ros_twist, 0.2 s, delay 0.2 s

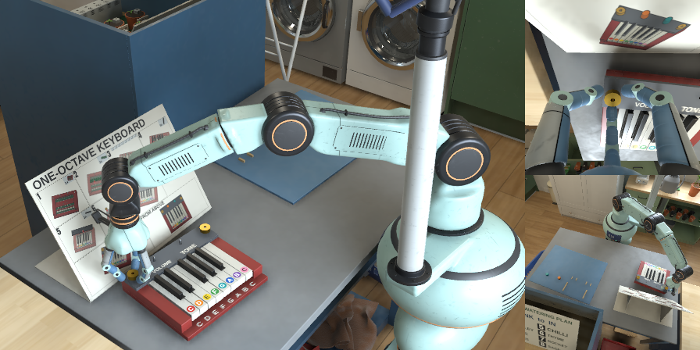R 406 563 66, 1 0 -100, -36 -93 0, 31, tips 0 -23 146, 20 12 146, -21 11 146. Base. Camera -574 1155 1140, 57 -58 -59, -71 -71 1

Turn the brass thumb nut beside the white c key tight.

twist: {linear: {x: 0.000, y: 0.000, z: 0.000}, angular: {x: 0.00, y: 0.00, z: 1.54}}
gripper: {position: 0.034}
thumb: {thumb_x: 0.000, thumb_y: 0.000, thumb_z: 0.000}
index: {index_x: 0.000, index_y: 0.000, index_z: 0.000}
middle: {middle_x: 0.000, middle_y: 0.000, middle_z: 0.000}
cmd_vel: {linear: {x: 0.000, y: 0.000}, angular: {z: 0.00}}
